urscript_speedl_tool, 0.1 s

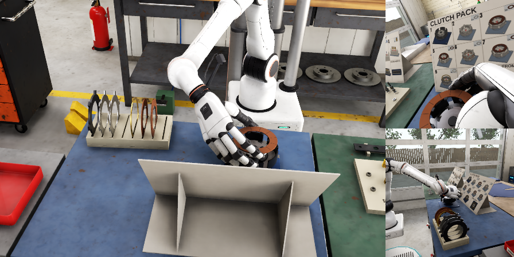R 184 747 925, 80 60 -3, -5 1 -100, 126, tips 21 -1 177, 30 139 178, 5 154 176, -19 153 168, -42 144 147. Base. Camera 850, 0 61 79, 100 -1 0

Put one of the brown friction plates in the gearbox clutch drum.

speedl(in_tool([0.000, 0.000, 0.000, 0.00, 0.00, 0.00]), a=5)
rq_move(48)
set_thumb([0.000, 0.000, 0.000])
set_index([0.000, 0.000, 0.000])
set_middle([0.000, 0.000, 0.000])
set_ring([0.000, 0.000, 0.000])
set_little([0.000, 0.000, 0.000])
set_base([0.000, 0.000, 0.00])
